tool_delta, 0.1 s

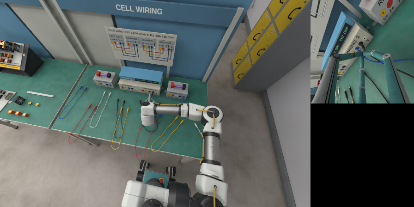R -42 911 548, 2 56 83, -1 83 -56, 6, tips 0 -9 199, 9 4 199, -9 4 199. Base. Camera 986, 0 88 48, 100 0 0

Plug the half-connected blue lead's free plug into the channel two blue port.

R475498512501515510494t500500500i497499499m503499499 B500500500
